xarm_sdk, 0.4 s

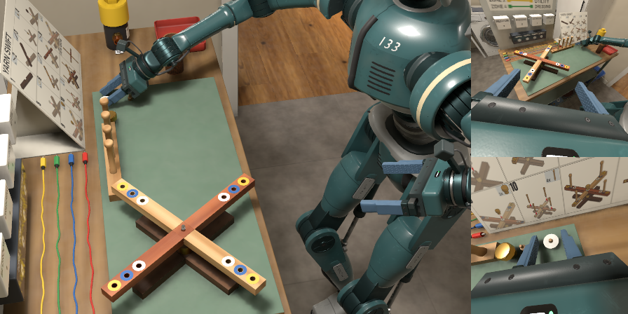R 625 -457 32, 81 -13 -58, -17 -99 -1, 44. L 297 346 330, 64 -66 -39, -75 -66 -12, 110. Base. Camera 846 1062 1221, -26 -68 -69, -93 37 0
right.set_servo_cartesian([624.5, -457.3, 32.3, -178.9, -54.8, -10.7])
right.set_gripper_position(343)
left.set_servo_cartesian([297.3, 345.7, 330.1, -163.5, -66.1, -63.8])
left.set_gripper_position(850)
base.move(0.0, 0.0, 0.0)

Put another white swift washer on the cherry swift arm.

right.set_servo_cartesian([624.2, -458.0, 31.5, -179.0, -54.7, -10.7])
right.set_gripper_position(196)
